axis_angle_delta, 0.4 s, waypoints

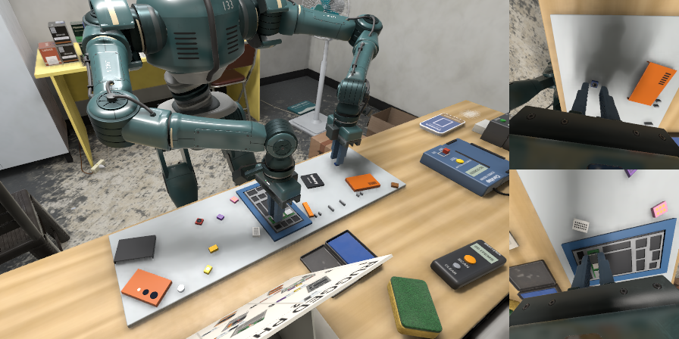R 490 -20 40, 0 0 -100, -100 0 0, 15. L 394 269 40, 0 0 -100, 98 -22 0, 21. Base. Camera 869 -296 533, -68 40 -61, 51 86 -1

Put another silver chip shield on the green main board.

right position: 0.0 0.0 -0.6; rotation: 1.00 -0.07 0.04 0.4; gripper: 0.9
left position: 0.0 0.0 0.0
base: 0.0 0.0 0.0
